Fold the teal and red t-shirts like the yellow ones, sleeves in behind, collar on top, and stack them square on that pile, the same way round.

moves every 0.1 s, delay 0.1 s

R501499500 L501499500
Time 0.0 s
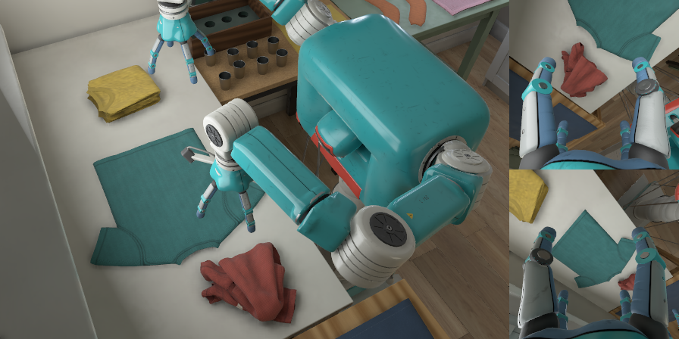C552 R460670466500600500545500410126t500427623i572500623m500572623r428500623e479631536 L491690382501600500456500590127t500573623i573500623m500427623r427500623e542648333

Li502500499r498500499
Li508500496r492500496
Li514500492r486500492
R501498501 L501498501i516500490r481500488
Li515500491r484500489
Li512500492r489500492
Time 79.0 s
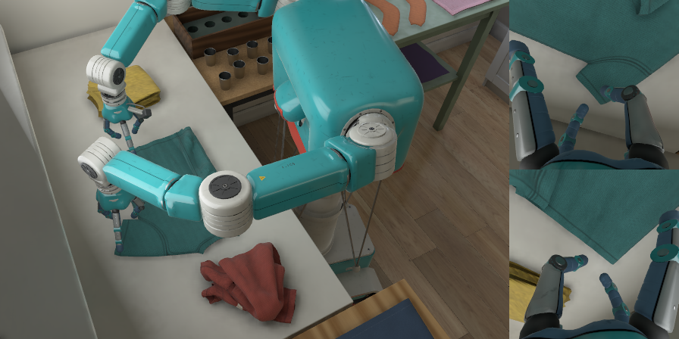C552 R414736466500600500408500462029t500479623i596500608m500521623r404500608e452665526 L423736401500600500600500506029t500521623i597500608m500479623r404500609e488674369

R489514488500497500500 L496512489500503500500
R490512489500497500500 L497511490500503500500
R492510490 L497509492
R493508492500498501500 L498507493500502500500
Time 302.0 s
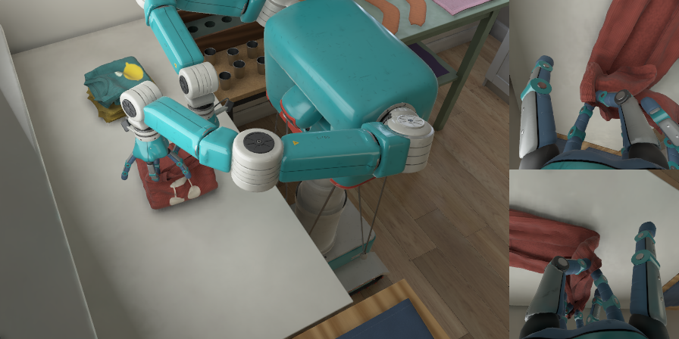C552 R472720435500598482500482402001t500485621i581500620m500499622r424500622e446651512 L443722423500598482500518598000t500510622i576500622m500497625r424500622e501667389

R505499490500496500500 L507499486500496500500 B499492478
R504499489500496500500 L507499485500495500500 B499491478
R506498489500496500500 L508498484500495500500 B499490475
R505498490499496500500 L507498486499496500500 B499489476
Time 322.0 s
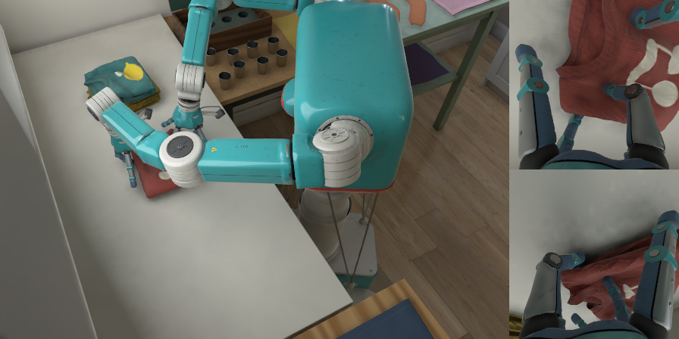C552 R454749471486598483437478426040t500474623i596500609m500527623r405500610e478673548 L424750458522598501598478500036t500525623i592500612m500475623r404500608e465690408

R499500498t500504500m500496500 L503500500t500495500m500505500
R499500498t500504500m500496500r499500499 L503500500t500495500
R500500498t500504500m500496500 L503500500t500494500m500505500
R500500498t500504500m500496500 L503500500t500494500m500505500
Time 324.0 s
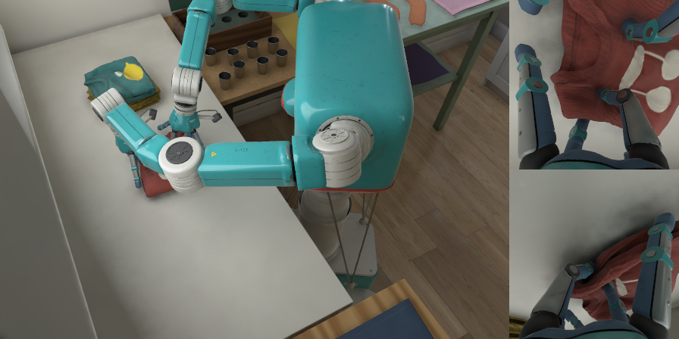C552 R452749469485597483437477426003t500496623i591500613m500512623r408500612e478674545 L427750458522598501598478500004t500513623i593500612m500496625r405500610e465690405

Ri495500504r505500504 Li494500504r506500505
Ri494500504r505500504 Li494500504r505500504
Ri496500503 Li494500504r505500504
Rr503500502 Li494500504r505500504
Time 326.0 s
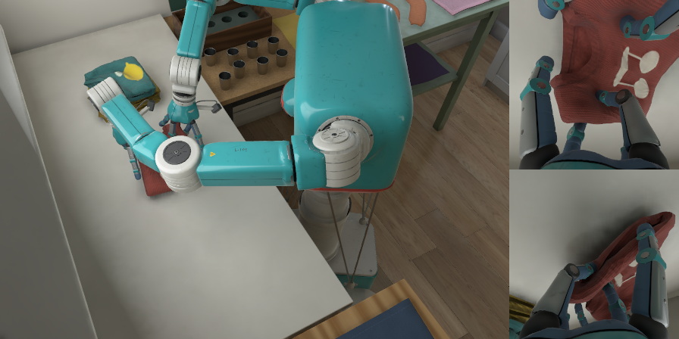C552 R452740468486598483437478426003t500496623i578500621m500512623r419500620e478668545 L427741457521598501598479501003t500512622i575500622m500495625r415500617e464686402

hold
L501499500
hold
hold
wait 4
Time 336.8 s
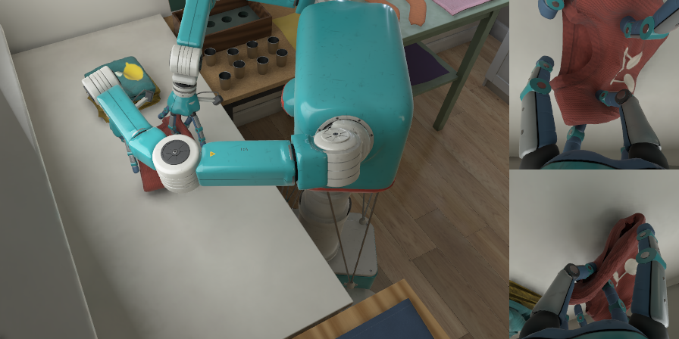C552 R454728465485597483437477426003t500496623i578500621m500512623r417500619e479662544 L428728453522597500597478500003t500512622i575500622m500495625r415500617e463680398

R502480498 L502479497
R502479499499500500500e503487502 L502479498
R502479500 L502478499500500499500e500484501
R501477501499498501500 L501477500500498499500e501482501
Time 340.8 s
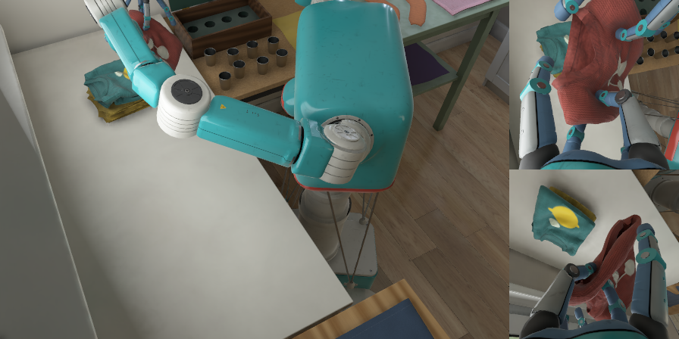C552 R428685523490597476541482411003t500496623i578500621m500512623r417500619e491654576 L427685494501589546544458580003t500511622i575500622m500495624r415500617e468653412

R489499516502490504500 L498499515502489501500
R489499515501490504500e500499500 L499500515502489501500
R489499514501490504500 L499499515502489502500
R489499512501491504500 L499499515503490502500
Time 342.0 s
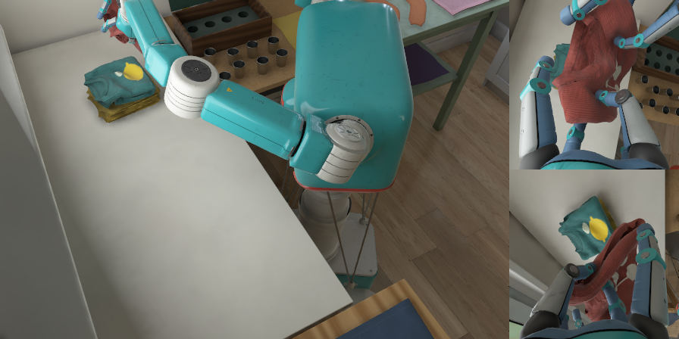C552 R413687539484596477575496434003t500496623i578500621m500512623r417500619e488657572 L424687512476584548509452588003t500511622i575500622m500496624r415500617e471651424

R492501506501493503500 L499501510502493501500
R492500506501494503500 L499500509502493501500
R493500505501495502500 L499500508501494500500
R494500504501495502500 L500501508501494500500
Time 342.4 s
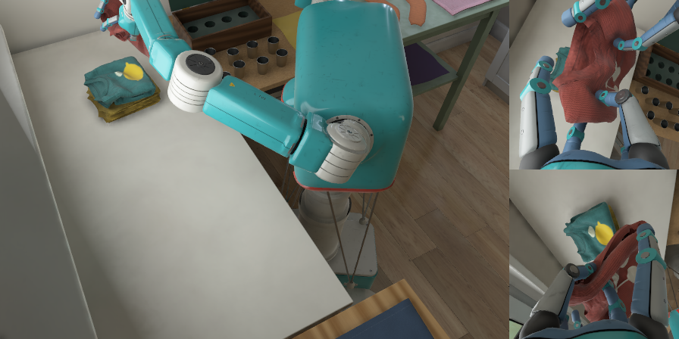C552 R409688542483596476581500441003t500496623i578500621m500512623r417500619e487657569 L423687516471583547500451587003t500511622i575500622m500496624r415500617e473651428

R494500504501495502500 L500501507501495501500
R497500502
R500499500 L500498500500499500500
L501498500
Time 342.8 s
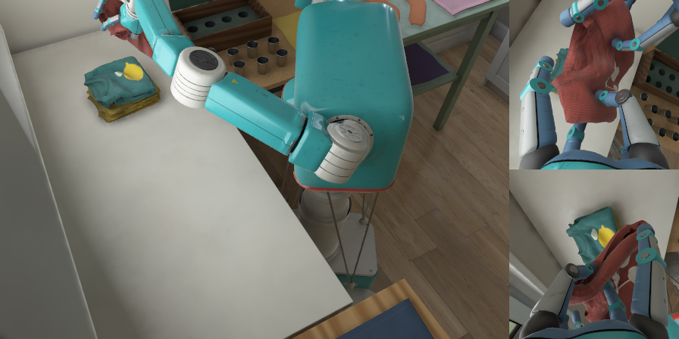C552 R407688543482596476583501444003t500496623i578500621m500512623r417500619e486657567 L422688518468582547496450586003t500511622i575500622m500496624r415500617e474652430

hold
hold
hold
hold
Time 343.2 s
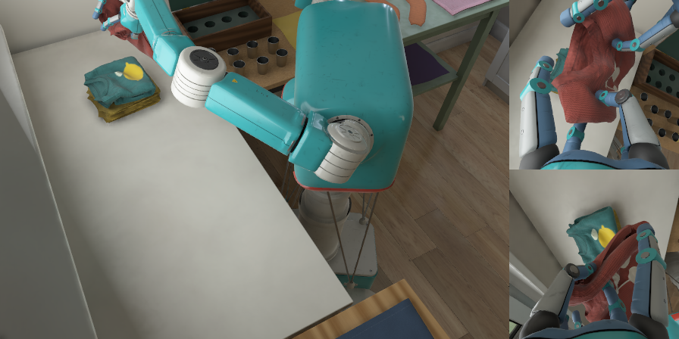C552 R407688543482596476583502444003t500496623i578500621m500512623r417500619e486657567 L422688518468583546496450586003t500511622i575500622m500496624r415500617e474652430

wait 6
R499502500 L498502499
R496506499500500501500 L496506499
R494508499501500502500 L494509499
R494509499501500502500 L494510499500500501500
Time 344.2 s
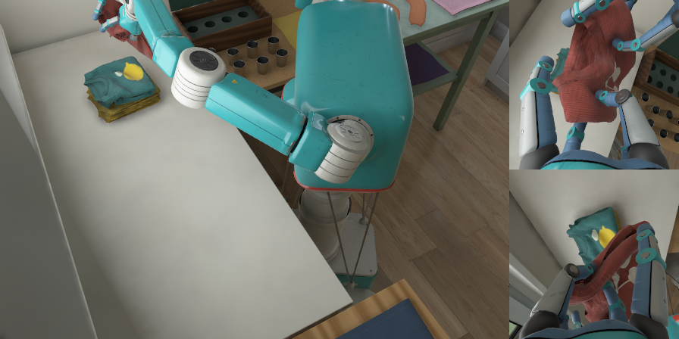C552 R405690543482595477583502444003t500496623i578500621m500512623r417500619e485659566 L421690518468583546497450587003t500511622i575500622m500496624r415500617e473653431

R494510499501500502500 L494510499
R494510499501500503500 L494510499
R493511498501500503500 L493511499499500500500
R493511498501500503500 L493512498
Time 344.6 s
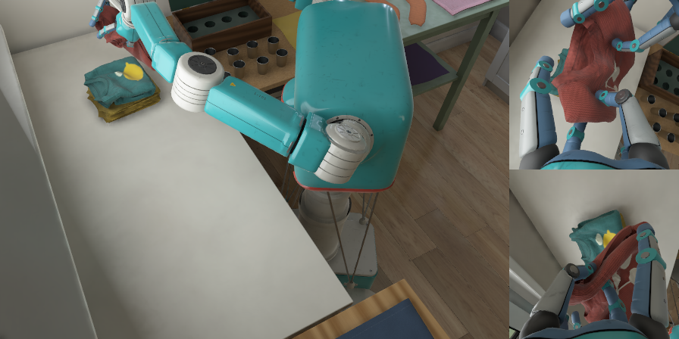C552 R402696542478595478583506444003t500496623i578500621m500512623r417500619e484662565 L417695518467582546497450587003t500511622i575500622m500496624r415500617e473657432

R494512498502500503500 L494512497500500501500
R494512497502500503500 L493511497500501501500
R494512496501500502500 L493511497499501501500
R494512497501501502500 L494512497
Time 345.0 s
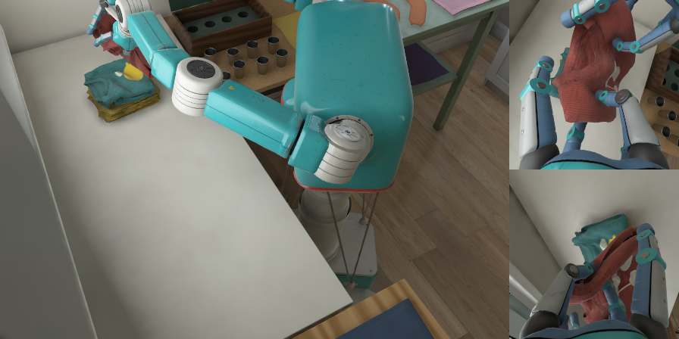C552 R399702541475595480582510444003t500496623i578500621m500512623r417500619e483665564 L414701517467583546498451587003t500511622i575500622m500496624r415500617e472661433

R495511497502501503500 L495512496499500502500
R496511495502500503500 L496511496499501503500
R495511496502500503500 L495510496
R495511495502500503500 L494511495499501502500
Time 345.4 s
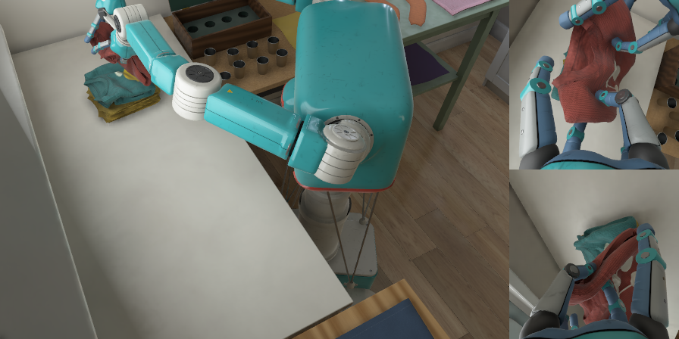C552 R396707540471594483581515443003t500496623i578500621m500511623r417500619e482668563 L411707515465582545501452588003t500511622i575500622m500496624r415500617e472664432

R494510495 L494511495499501502500
R493509495501501502500 L493509494499501502500
R492509494502501503500 L492509494499501502500
R492510494 L492510494499501502500
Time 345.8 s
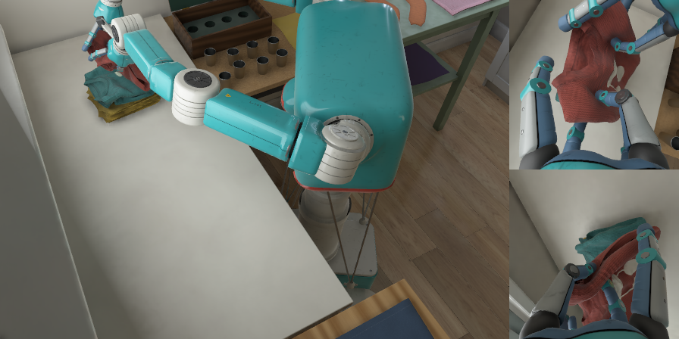C552 R393713538468593485580519443003t500496623i578500621m500511623r417500619e481670560 L408712513464582545504454588003t500511622i575500622m500496624r415500617e471667431

R493510494502500502500 L494509495499501502500
R494509495 L494509495499501502500
R496508497501500502500 L495509496499501502500
R496508497m500467474 L496509497499501502500
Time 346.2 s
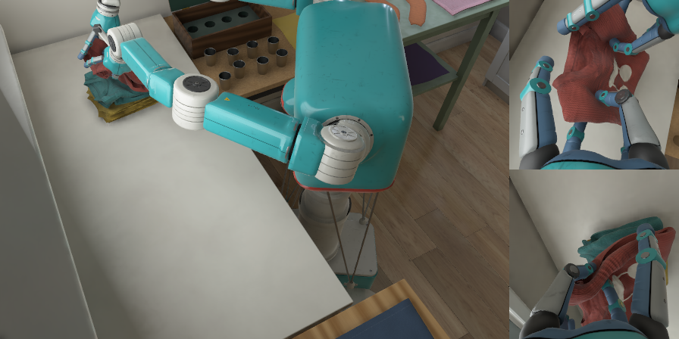C552 R389717535465593488579522443002t500495623i578500621m500511623r417500619e479673555 L404717511462581544507455589003t500511622i575500622m500496624r415500617e471671431

R497508498 L497508497
R497507497501500501500 L497507497499501501500
R498507498 L498507498498501501500
R498507498 L499507499
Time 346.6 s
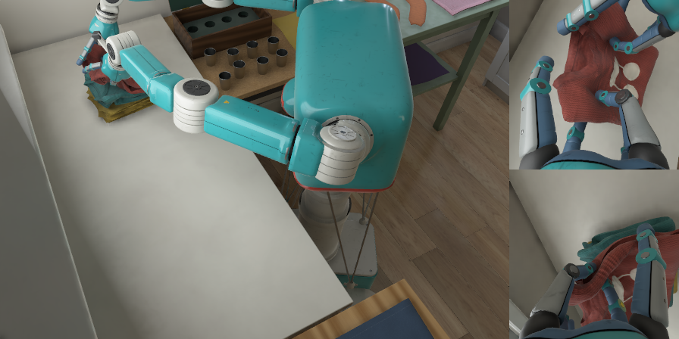C552 R387722534464593489579524444002t500495623i578500621m500511623r417500619e479675551 L402722510461581543509457590003t500511622i575500622m500496624r415500617e471673432

R498506498 L499506498499500501500
R499505498 L499505498
R500504499501500501500 L499504499500500501500
R500504500 L500504500499501501500
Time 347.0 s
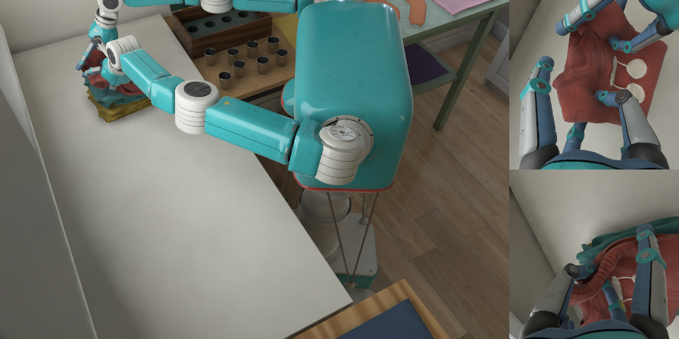C552 R386725534464593489579524444002t500495623i578500621m500511623r417500619e478677548 L402725509460581542510458590003t500511622i575500622m500496624r415500617e471675433

hold
L501500499500500500500
hold
hold
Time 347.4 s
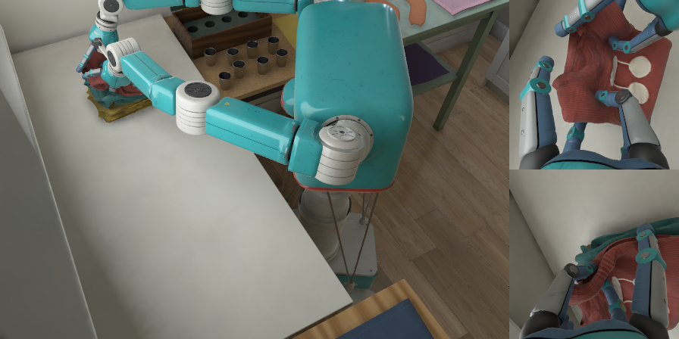C552 R386726534464593489579525444002t500495623i578500621m500511623r417500619e478677548 L401726509460581542511458590003t500511622i575500622m500496624r415500617e471676433

hold
hold
hold
hold
hold
L501498500
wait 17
R501495500 L501495500
R502491501 L502491501501499499500
R503489501499499500500 L503488501
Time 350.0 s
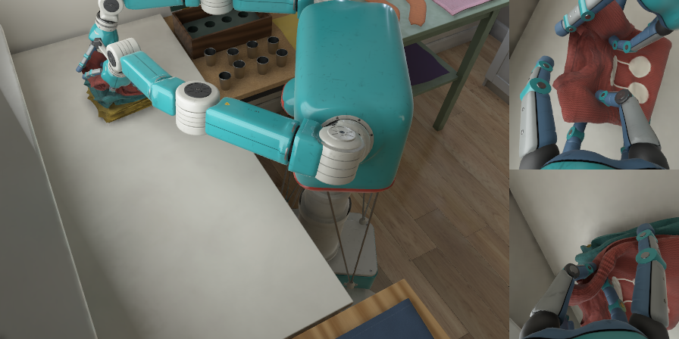C552 R386725534464593489579525444002t500495623i578500621m500511623r417500619e478676549 L401725509460582542511458590003t500511622i575500622m500496624r415500617e471675433

R504488502 L504487502501498499500
R504486502500499499500 L504486502502498499500
R504485503e502490505 L506486503502499498500
R505484502500499500500 L507485503502498498500
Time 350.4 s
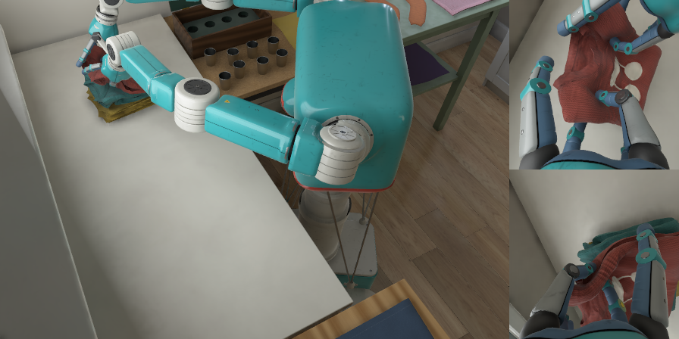C552 R387720535465593488580523444002t500495623i578500621m500511623r417500619e479673551 L403720510461581543507456589003t500511622i575500622m500496624r415500617e471672432

R507483504499498499500 L508483505502498498500
R508480504499497499500 L510480506502497498500
R509479505499496498500 L512479507502496497500
R511479506499496498500 L514479508502496496500
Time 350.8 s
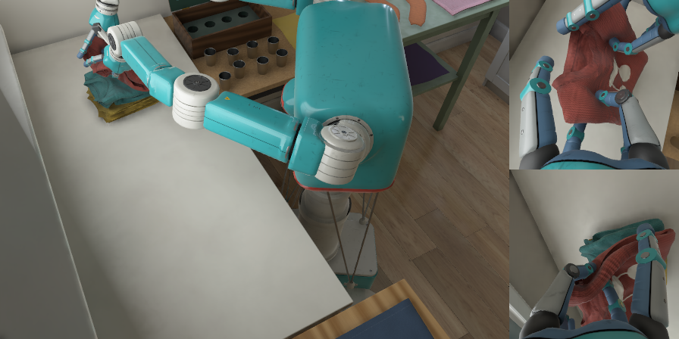C552 R390713536466593486582522447003t500495623i578500621m500511623r417500619e480669556 L406713512462581544502453588003t500511622i575500622m500496624r415500617e471667431

R512480507499496498500 L516480509503496496500
R512483507499496498500 L516483509503495496500
R512487506499495498500 L515487509503495496500
R512491506499495498500 L515491510502496497500
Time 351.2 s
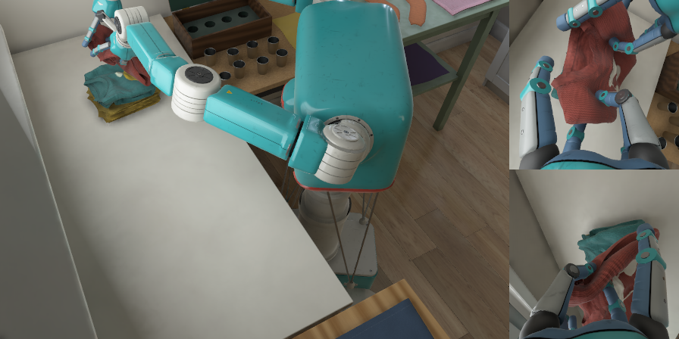C552 R395706539470594483586518452003t500496623i578500621m500511623r417500619e482666562 L413706516464582545493450586003t500511622i575500622m500496624r415500617e472662432

R511493506500496498500 L514493509502496497500
R509494505500497498500 L512494507502496497500
R507495503500497498500 L509495505502497497500
R504498502500497498500 L505498503
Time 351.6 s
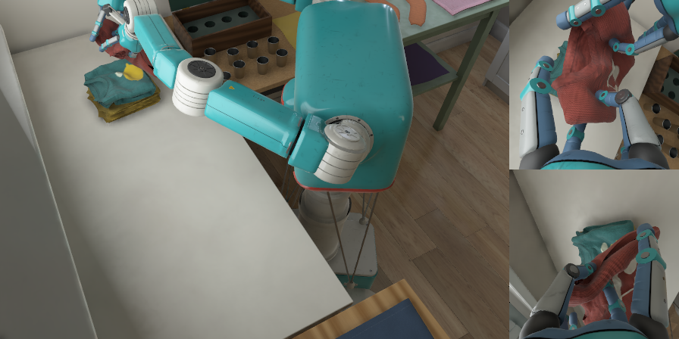C552 R399703541474595481589515457002t500496623i578500621m500511623r417500619e484665566 L418703520465582545486448584003t500511622i575500622m500496624r415500617e473660433

R501501501 L502501501
R500504499 L501504499
R501506500 L500506499
R500507500501500501500 L499507499
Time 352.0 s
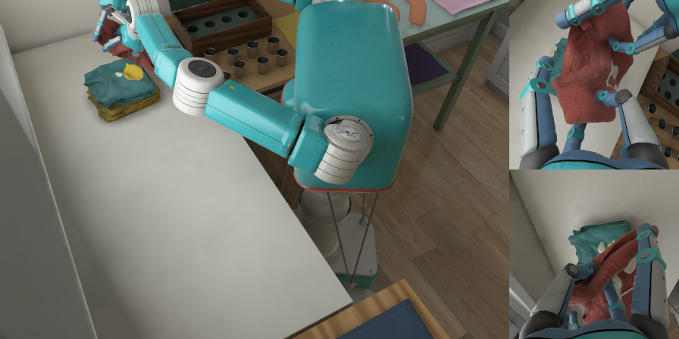C552 R399705541476595480590514458002t500496623i578500621m500511623r417500619e483666565 L419705520466583545485448584003t500511622i575500622m500496624r415500617e473661433

R500507500 L500507499
R500507499 L500507499
R499506499 L499506499
L500503499
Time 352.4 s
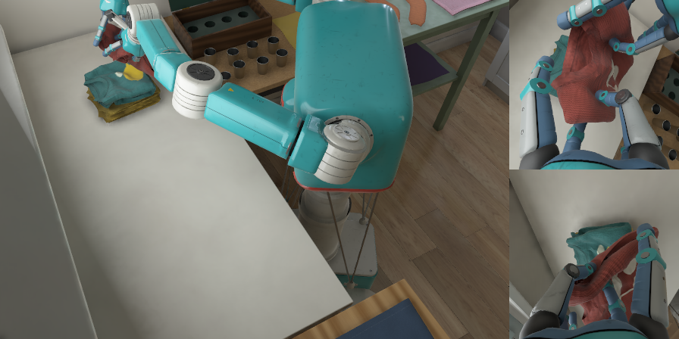C552 R399709541475595481590515458002t500496623i578500621m500511623r417500619e483668565 L418708520466583545485448584003t500511622i575500622m500496624r415500617e472663432

R501500499
L501498500
hold
hold
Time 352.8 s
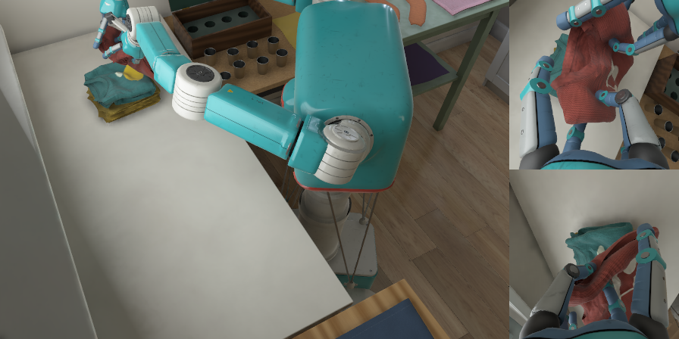C552 R399709541475595481590515458003t500496623i578500621m500511623r417500619e483669565 L418709520466582545485448584003t500511622i575500622m500496624r415500617e472663432

hold
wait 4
R499500500500501501500 L499501499499500501500
R498503499 L497503498499501502500
R498505498500501501500 L496505497499502502500
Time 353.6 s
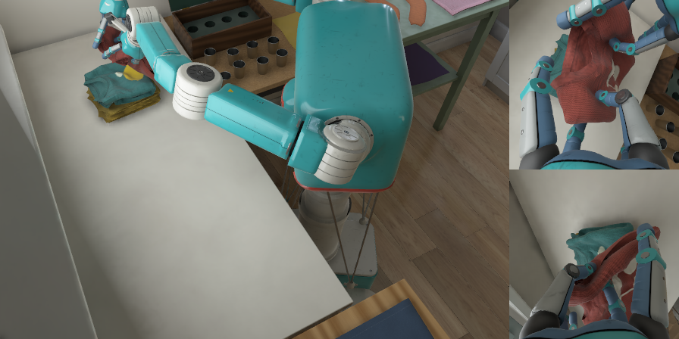C552 R398710541474595481589516457003t500496623i578500621m500511623r417500619e483669565 L417710519465582545486448584003t500511622i575500622m500496624r415500617e472664433

R497505497500502501500 L496505496499502502500
R496506497501502501500 L495506496499502502500
R496506497501502501500 L494507495499503502500
R496507497500502502500 L494507495498503502500
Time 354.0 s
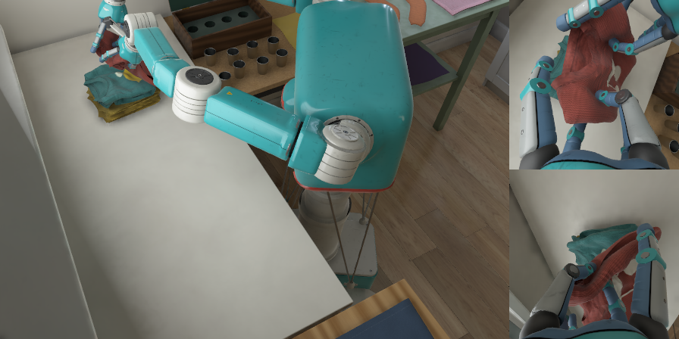C552 R396714540473595483588517455003t500496623i578500621m500511623r417500619e482671563 L414714518464582545491449586003t500511622i575500622m500496624r415500617e471666432

R495508497500502502500 L493507495498503503500
R495507496501503502500 L493508495498503503500
R494508495501503502500 L492508494498503503500
R494508495501502502500 L492508494498503503500
